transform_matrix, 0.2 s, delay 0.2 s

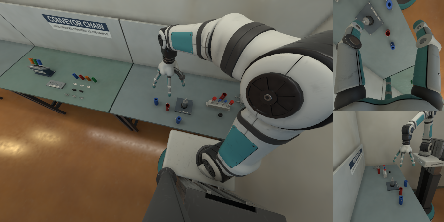R 426 296 1206, 0 0 -100, 0 100 0, 158, tips 0 -90 147, 85 -28 147, 53 73 147, -53 73 147, -85 -28 147. Base. Camera 1 203 1723, 41 10 -90, 24 -97 0
matrix: -1.000 0.000 -0.001 0.426 0.000 1.000 -0.002 0.296 0.001 -0.002 -1.000 1.206; gripper: 0.158; thumb: 0.000 -0.090 0.147; index: 0.085 -0.028 0.147; middle: 0.053 0.073 0.147; ring: -0.053 0.073 0.147; little: -0.085 -0.028 0.147
base: 0.000 0.000 0.000

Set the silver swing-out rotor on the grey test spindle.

matrix: -1.000 0.000 -0.001 0.435 0.000 1.000 -0.001 0.273 0.001 -0.001 -1.000 1.197; gripper: 0.156; thumb: 0.000 -0.085 0.147; index: 0.080 -0.026 0.147; middle: 0.050 0.069 0.147; ring: -0.050 0.069 0.147; little: -0.080 -0.026 0.147
